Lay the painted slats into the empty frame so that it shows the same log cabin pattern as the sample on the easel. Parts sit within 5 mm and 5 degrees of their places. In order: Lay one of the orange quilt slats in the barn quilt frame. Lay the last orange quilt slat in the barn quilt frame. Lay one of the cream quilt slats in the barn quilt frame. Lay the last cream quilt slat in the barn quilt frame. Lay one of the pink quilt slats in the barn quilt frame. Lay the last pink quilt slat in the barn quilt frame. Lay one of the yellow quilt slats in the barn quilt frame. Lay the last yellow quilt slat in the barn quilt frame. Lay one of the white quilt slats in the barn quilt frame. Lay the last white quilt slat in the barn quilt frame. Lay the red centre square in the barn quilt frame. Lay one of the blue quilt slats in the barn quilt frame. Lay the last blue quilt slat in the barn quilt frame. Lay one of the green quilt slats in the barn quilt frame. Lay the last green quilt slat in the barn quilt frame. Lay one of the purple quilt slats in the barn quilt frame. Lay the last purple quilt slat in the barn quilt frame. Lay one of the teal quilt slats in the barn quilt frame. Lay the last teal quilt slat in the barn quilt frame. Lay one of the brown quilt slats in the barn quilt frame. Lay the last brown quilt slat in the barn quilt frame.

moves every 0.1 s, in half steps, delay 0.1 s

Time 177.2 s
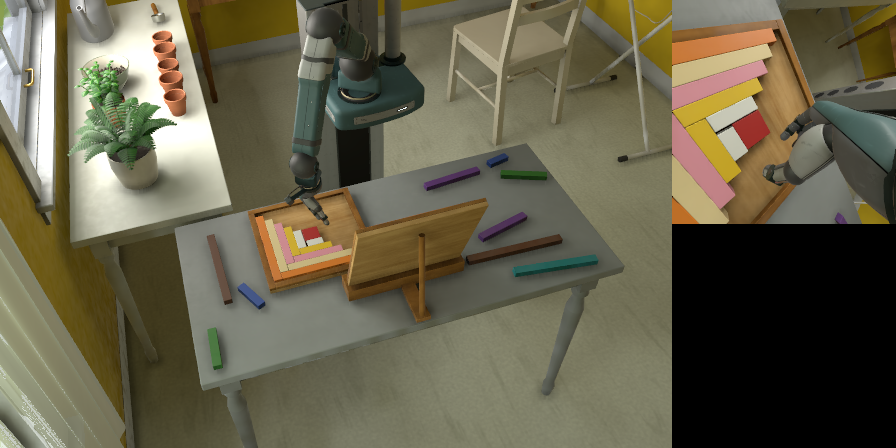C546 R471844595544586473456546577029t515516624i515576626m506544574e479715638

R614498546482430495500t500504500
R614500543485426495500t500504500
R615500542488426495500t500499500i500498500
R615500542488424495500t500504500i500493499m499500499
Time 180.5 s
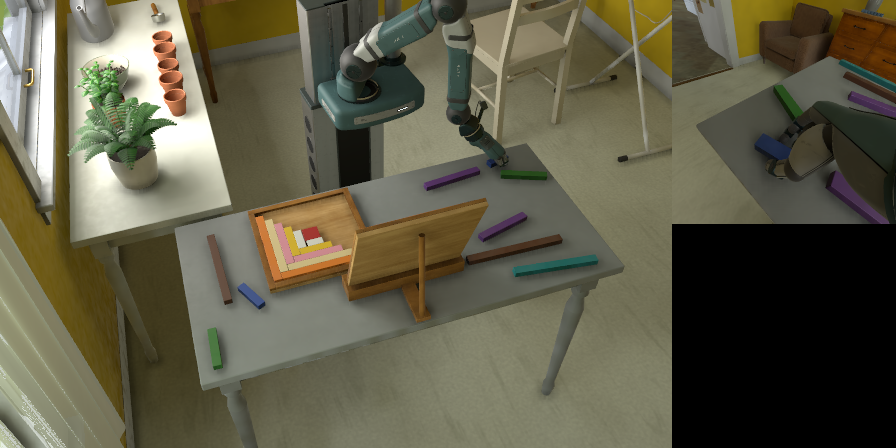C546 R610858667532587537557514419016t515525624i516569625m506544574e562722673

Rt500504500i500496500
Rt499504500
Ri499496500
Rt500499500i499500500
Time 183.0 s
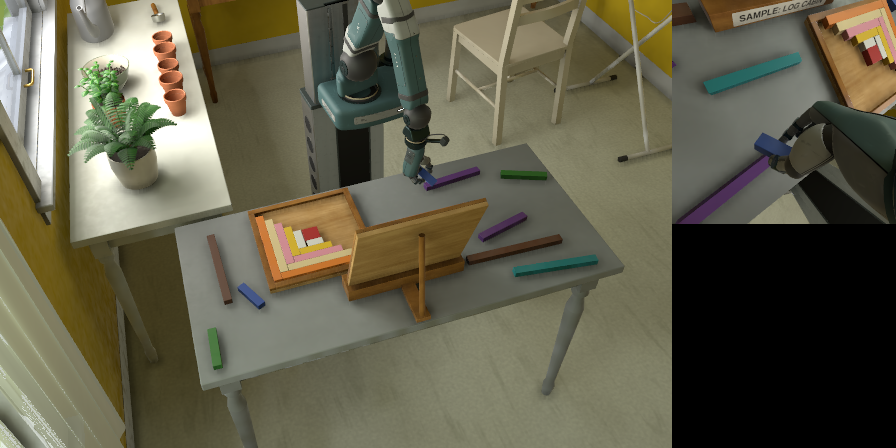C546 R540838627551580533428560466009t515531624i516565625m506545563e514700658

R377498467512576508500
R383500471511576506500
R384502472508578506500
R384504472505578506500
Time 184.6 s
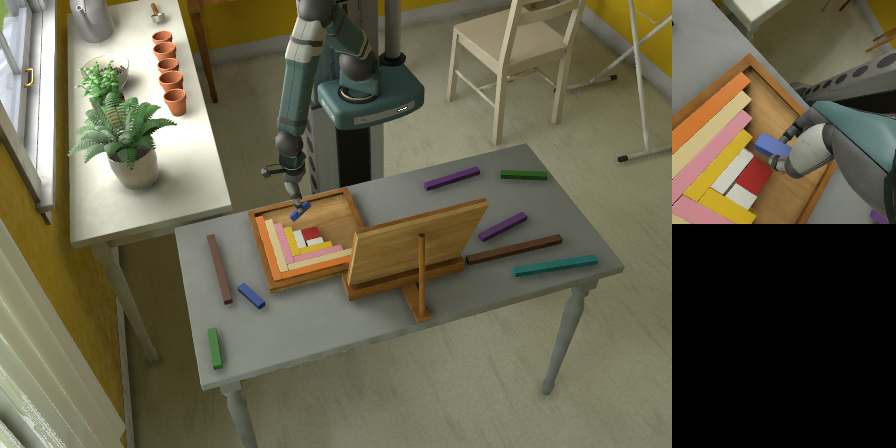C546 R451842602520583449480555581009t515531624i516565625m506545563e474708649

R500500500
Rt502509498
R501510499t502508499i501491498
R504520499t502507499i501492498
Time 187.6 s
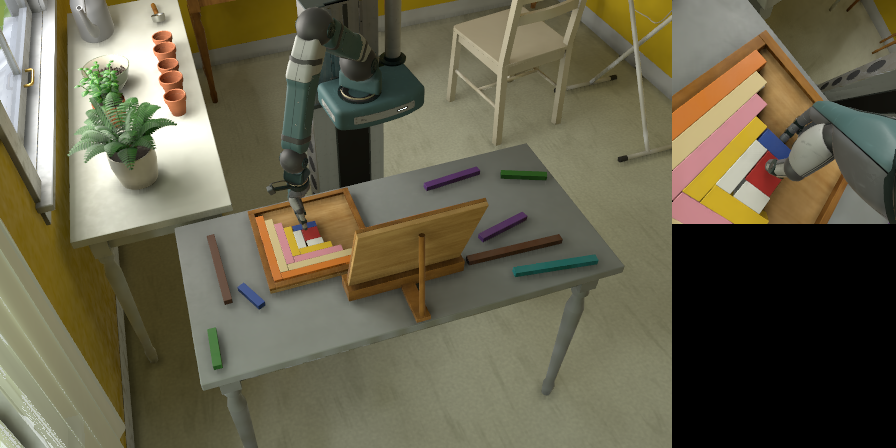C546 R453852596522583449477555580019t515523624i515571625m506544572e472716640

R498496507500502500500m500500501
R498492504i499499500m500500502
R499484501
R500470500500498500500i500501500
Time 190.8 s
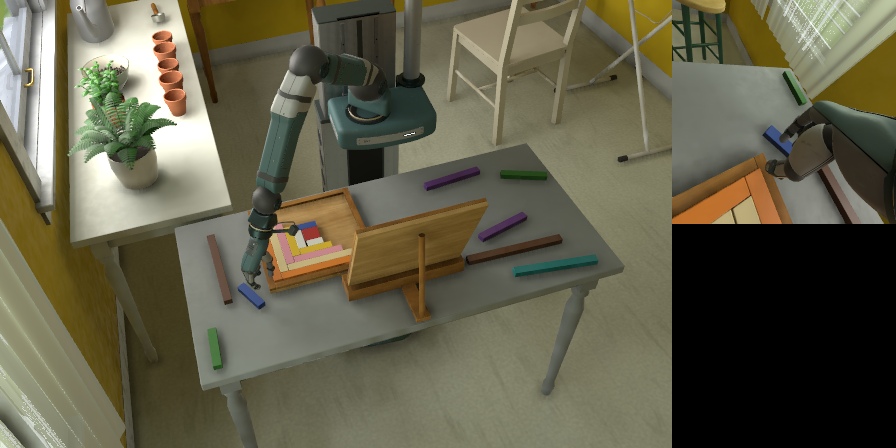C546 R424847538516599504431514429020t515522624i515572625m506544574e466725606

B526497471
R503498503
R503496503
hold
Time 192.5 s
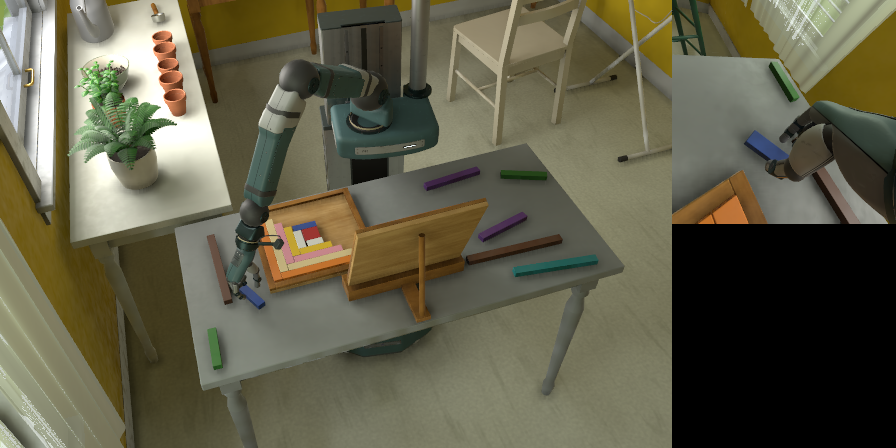C546 R418855536517599503428514433020t515522624i515572625m506544574e461730599

R500512500
R500504500
hold
hold
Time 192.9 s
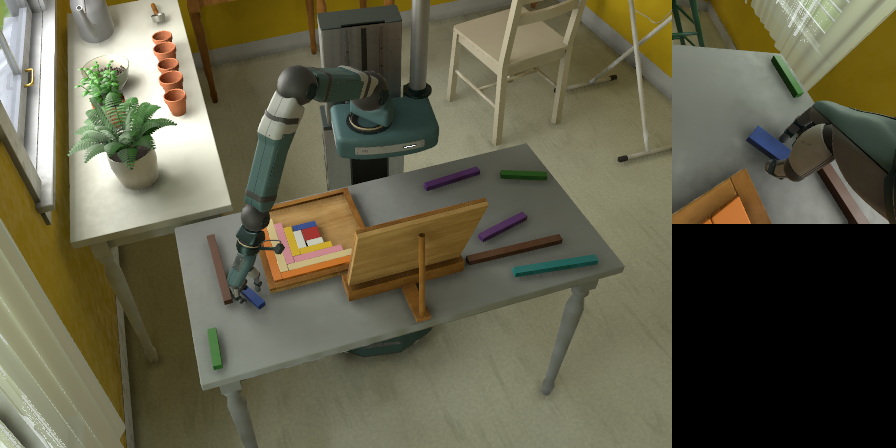C546 R418857536516599503427514433020t515522624i515572625m506544574e461731598

Rt500505500i500496500
hold
Rt500505500i500496500
Rt500504500i500496500
Rt500504500i500496500
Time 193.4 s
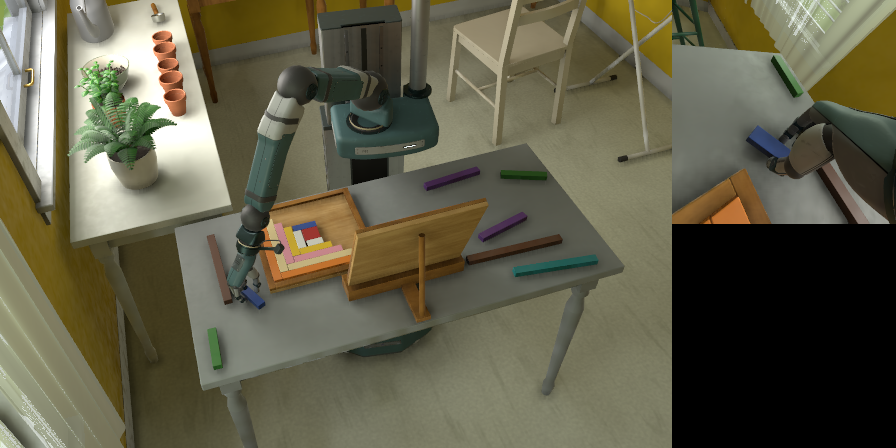C546 R418857536516599503427514433013t516528624i516568625m506544574e461731598

Rt500504500i500496500
Rt499500500i500498500
Rt500504499i500496499
Rt500509497i501491497m500500497
Rt501513496i501488496
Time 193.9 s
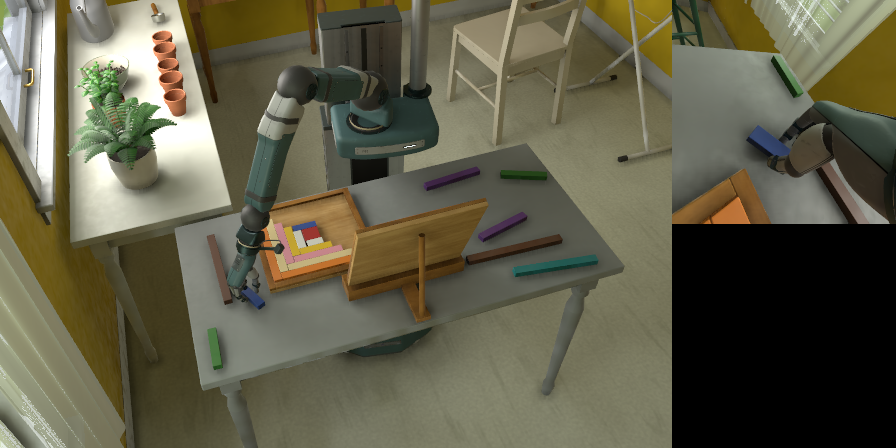C546 R418857536516599503427514433010t515530624i515565625m507544573e461731598

Rm500500497
R500494500t501512497i502488497m500500497
R500486500m500500497
R501474501m500500497
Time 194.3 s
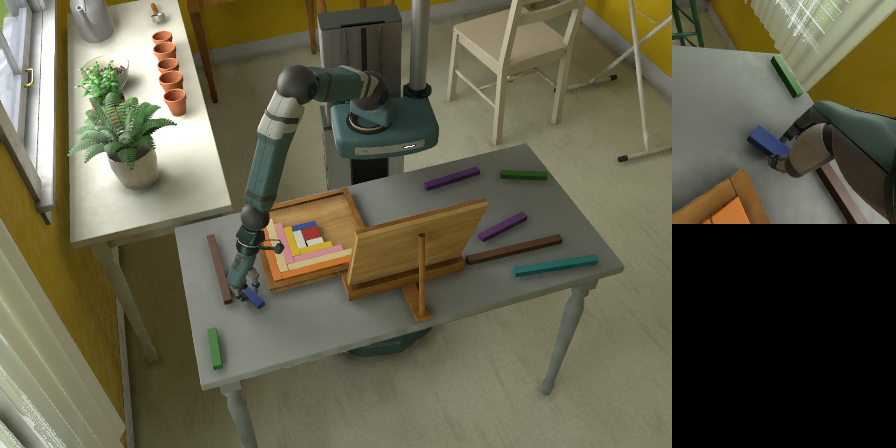C546 R418856536516599503427514433008t515531624i516565625m507544569e461730599

R503462503501498501500m500500497
R511446509507488502500
R524440518517474504500m500500497
R543448534527452506500
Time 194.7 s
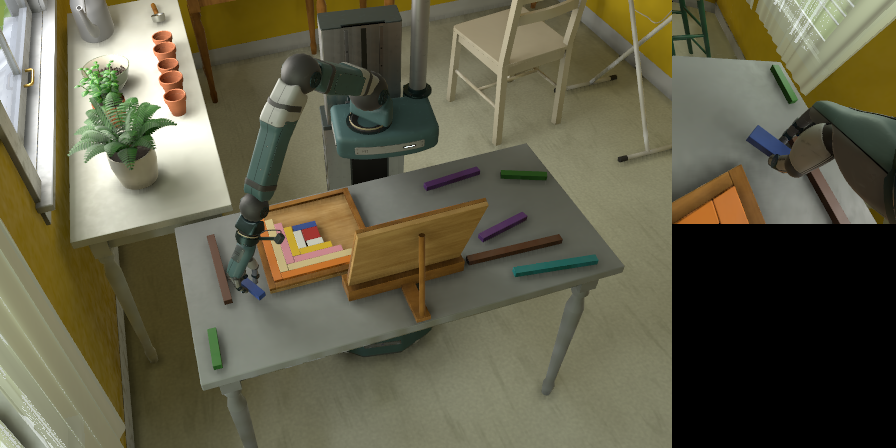C546 R419847538515599508432516429008t515531624i516565625m507544567e463725602

R560464549536432508500m500500497
R566480556538422506500
R569492559537418505500
R570498561534416502500m500501499
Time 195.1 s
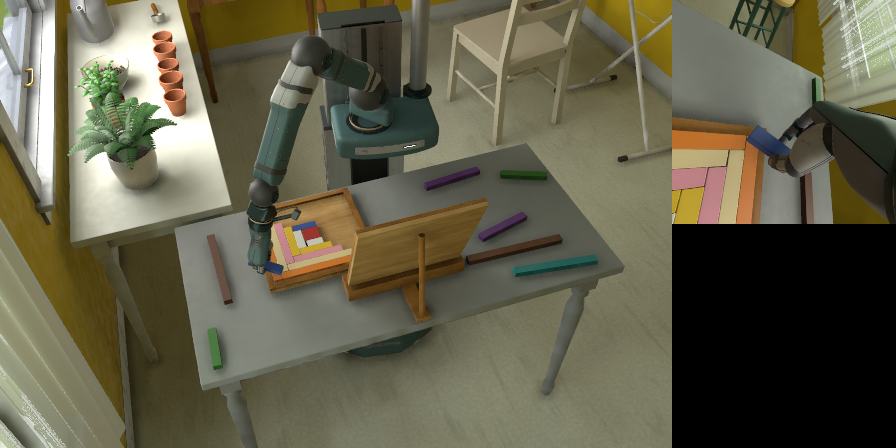C546 R433840552494592538480536409008t515531624i516565625m507544563e472714607

R570500561534416499500
R572502562531414496500
R571504565530414495500
R570504566527414492500
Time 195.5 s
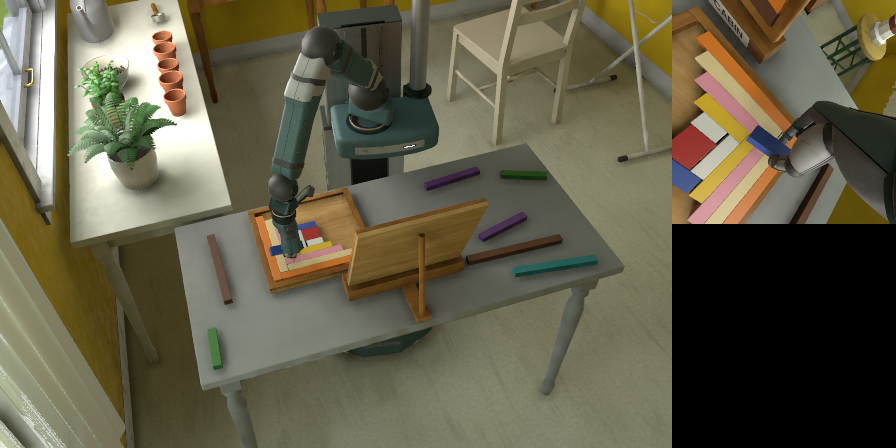C546 R446840564469583546530554421009t515531624i516565625m507545563e477711608

R567506566525414489500
R566508567523414487500
R564508569524414484500
R563508570521414481500
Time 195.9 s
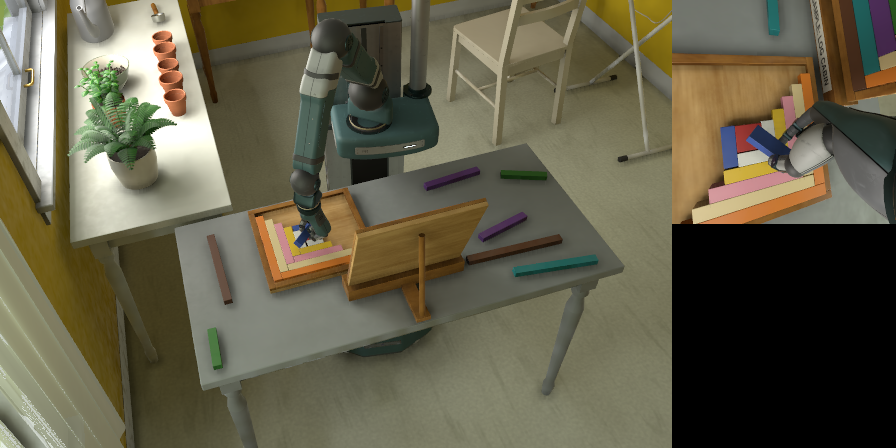C546 R459841579449580533573560467009t515531624i516565625m507545563e483707610

R558510568520418480500
R546510558515432481500
R532508541511452485500
R516504521508474491500
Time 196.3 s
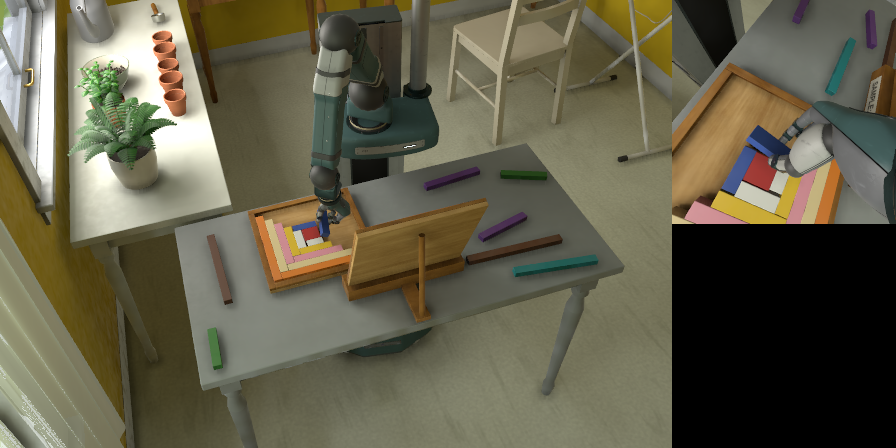C546 R471843591447584512584550519009t515531624i516565625m507545563e488706611

R504502507
hold
hold
R499508499
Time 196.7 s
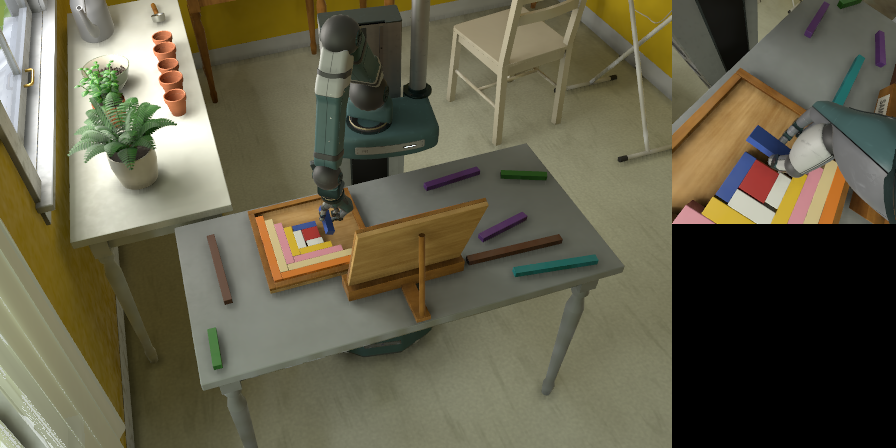C546 R472843593449585511584547526009t515531624i516565625m507545563e489706610

R499518499t502509497i501490497
R499530499500502500500t502508498i501491498
R500536500499502501500t501507498i500492498
R499532499
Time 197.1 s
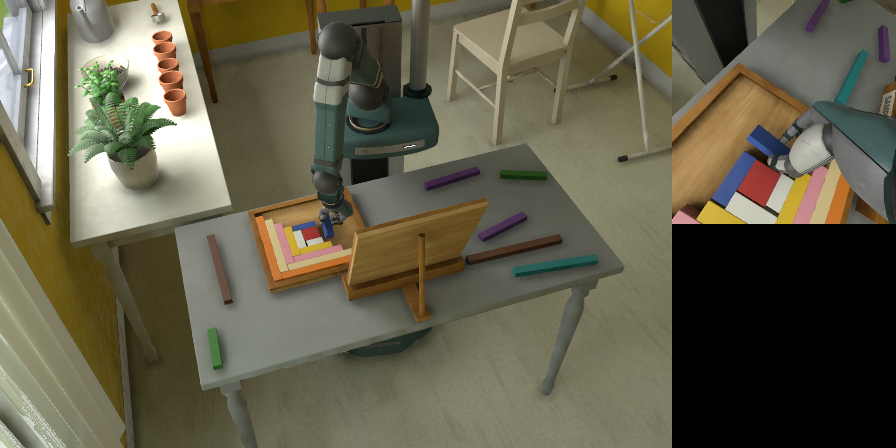C546 R472849592448585511584548525009t516530624i515565625m507545563e487710605

R497526497t500507499i501493498
R497514497t500506499
R499504496500498500500
hold
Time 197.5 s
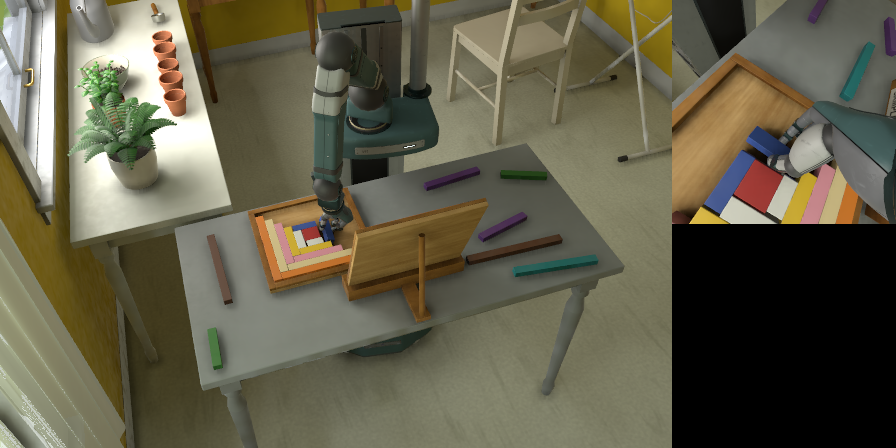C546 R472853592448585511584548525010t516530624i515565625m507545563e486712603

R500500500
Ri501494498
Rm500500501
Rt500505499i501495499
R500498500t500502500i500498500m499500500
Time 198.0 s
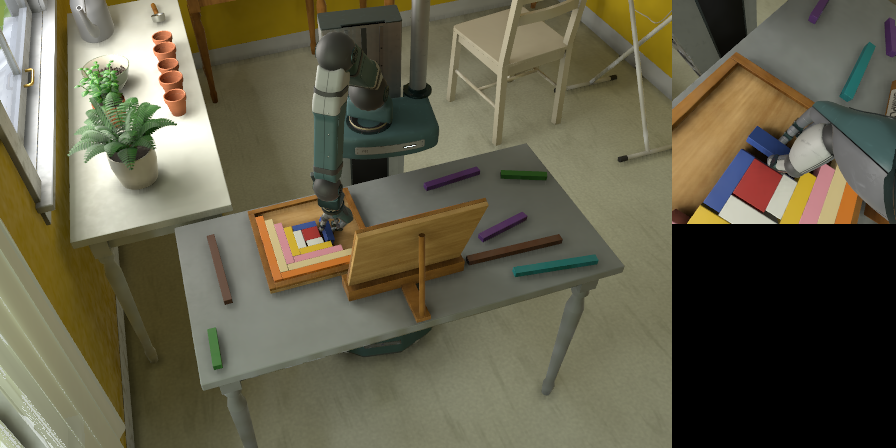C546 R472853592448585511584548526010t516530624i515565625m507545563e486712603

R500498500500502500500t500499500i500501500m500500499
R500498500t500497500i500503500
R499498499500502500500t500495500i500505500
R493498498t500493500i500506500m500499505
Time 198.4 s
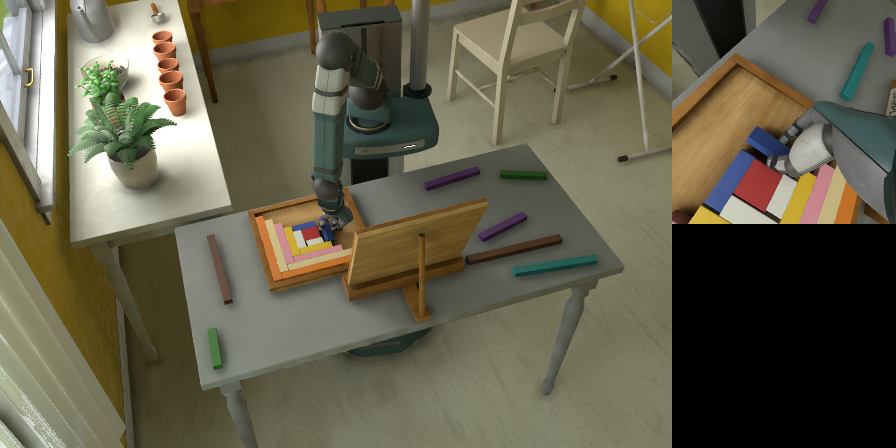C546 R472853592448585511584548525012t516528625i515566625m507545563e486712603

R487498498t500495500i500503500m500499506
R483500496m500501507
R483500493499500499500m500500506
R486500494m500500505
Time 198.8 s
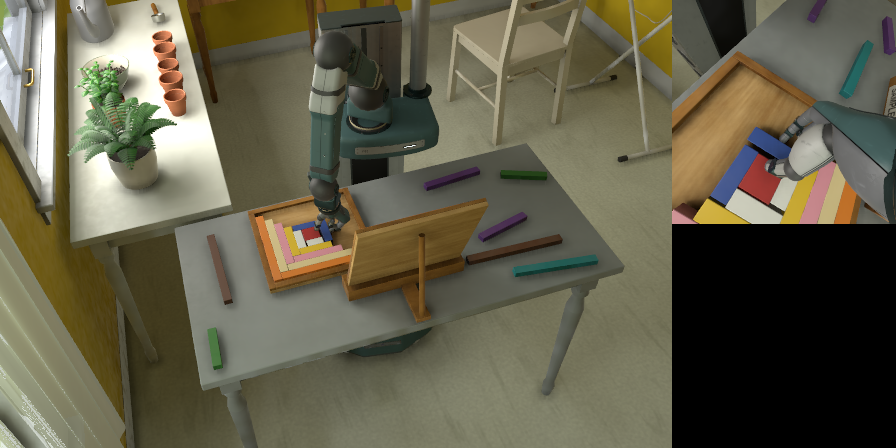C546 R469852591449585511584548524020t516523625i515571625m507544568e484712603

R489500497t499500500m500499504
hold
hold
R500502497i500497500
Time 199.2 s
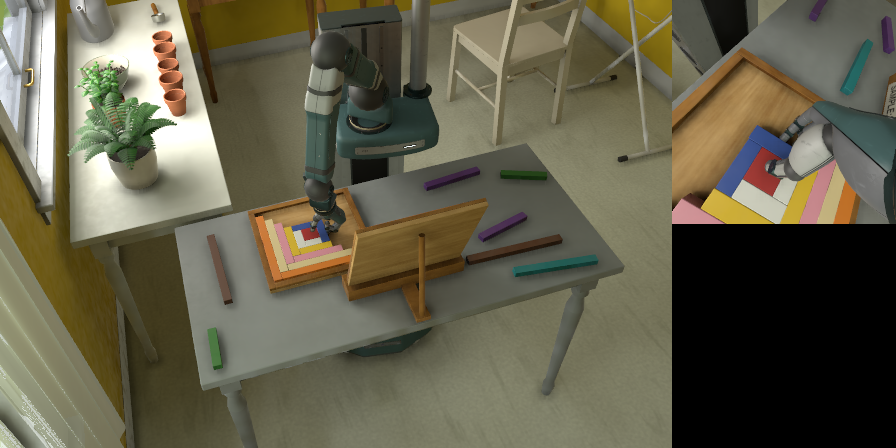C546 R467852590449586511585547524021t515522625i515573625m507544574e483712604

hold
R501502499500498500500t500499500i500498500
R504500499i500497500
R508498500500498500500
R508492500
R503486500
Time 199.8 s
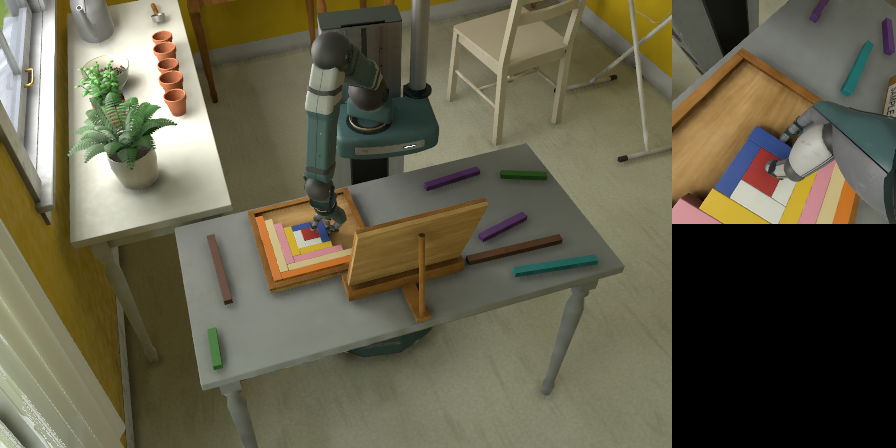C546 R467852590449586510585547525021t515522625i515572626m507544574e483712604

R499474499500502500500i500501500
R495460494499506501500
R484452476495520507500
R471452456494538511500
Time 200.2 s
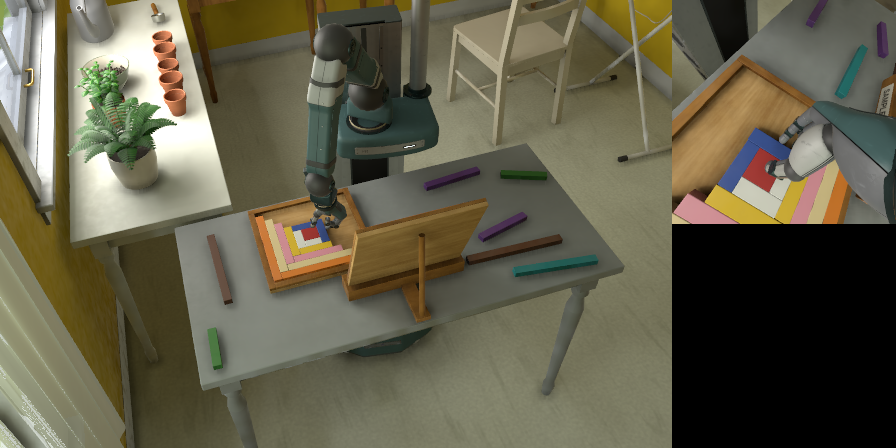C546 R467846590449585511585548524021t515522625i515571626m507544574e485708608

R453462429491560516500
R440476409486578520500
R432488403483586520500
R428496401481588517500
